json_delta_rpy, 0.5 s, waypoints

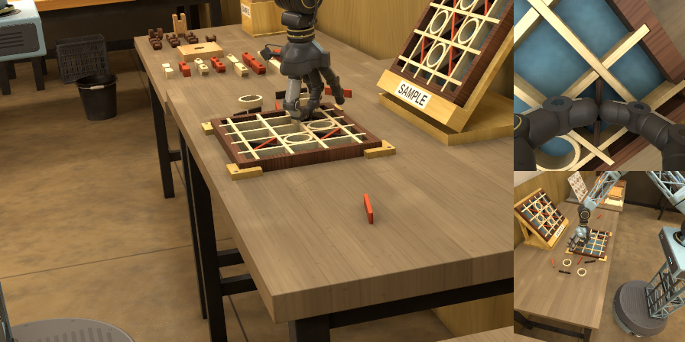R 710 -138 30, 4 10 -99, 76 64 9, 0, tips 0 -13 158, 30 109 169, 0 10 160, -30 108 169. Camera 141 -1736 508, 25 91 -34, 95 -30 -9

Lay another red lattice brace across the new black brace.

{"arm": {"position": {"x": 2.6, "y": 3.5, "z": 11.7}, "rotation": {"roll": 0.0, "pitch": 0.0, "yaw": -0.5}, "grip": 0.08, "thumb": {"thumb_x": 0.0, "thumb_y": -5.5, "thumb_z": 0.0}, "index": {"index_x": 0.0, "index_y": 12.0, "index_z": -8.0}, "middle": {"middle_x": 0.0, "middle_y": 7.9, "middle_z": 0.1}, "ring": {"ring_x": 0.0, "ring_y": 11.0, "ring_z": -7.0}}}
